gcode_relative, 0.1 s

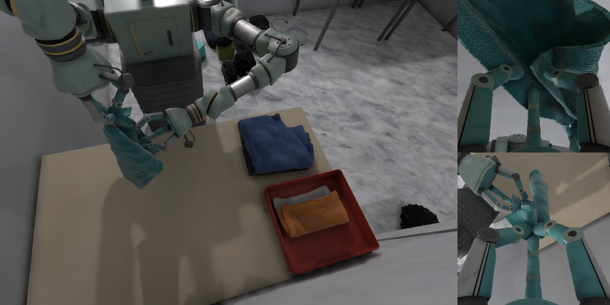R 552 -119 494, 8 0 -100, 42 -91 3, 4, tips 0 -13 144, 10 2 143, -7 3 143. L 523 -97 320, 27 -96 -5, 96 27 0, 34, tips 0 25 147, 22 -13 146, -21 -13 146. Base. Camera 890 29 897, -41 16 -90, 27 96 5

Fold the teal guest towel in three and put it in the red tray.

T1 G91 G1 X0.0 Y0.0 Z0.0 A0.0 B0.0 C0.0 S13.9
T2 G91 G1 X-1.2 Y-2.2 Z0.0 A0.0 B0.0 C-0.2 S34.1
